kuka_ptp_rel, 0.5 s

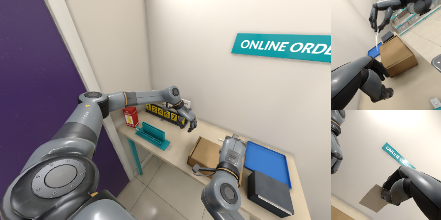R joints 13 29 -57 123 -62 -73 77, 510 -43 215, 82 -7 -57, 56 -4 82, 0, tips 17 41 123, 24 52 124, 6 54 124, -13 48 120. L joints 65 66 -74 79 -53 61 106, 573 166 138, -1 0 -100, -8 100 0, 30, tips 16 -23 123, 26 -70 125, 6 -70 125, -15 -71 121. Torso joints 662. Base. Camera 126 44 610, 69 40 -61, 50 -87 0

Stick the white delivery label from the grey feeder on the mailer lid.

R: PTP_REL {A1 1.52, A2 -2.33, A3 -0.55, A4 -1.84, A5 0.09, A6 -0.66, A7 -0.79}
L: PTP_REL {A1 0.00, A2 -0.01, A3 0.03, A4 -0.14, A5 0.08, A6 0.11, A7 -0.11}
L: GRIP(30.5)
